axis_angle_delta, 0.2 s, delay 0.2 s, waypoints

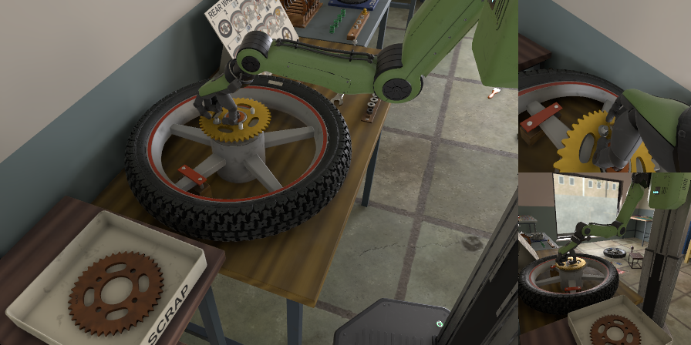R 588 -235 157, 2 5 -100, 95 -30 0, 18, tips 17 23 106, 17 70 108, 6 43 71, -10 41 63. Base. Camera 287 535 777, 19 -69 -70, -98 -21 -6

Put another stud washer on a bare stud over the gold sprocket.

position: 0.0 0.0 0.0; rotation: -0.31 -0.84 -0.45 0.2; gripper: 1.8; thumb: 0.0 0.0 0.0; index: 0.0 0.0 0.0; middle: 0.0 0.0 0.2; ring: 0.0 0.0 0.2
base: 0.0 0.0 0.0
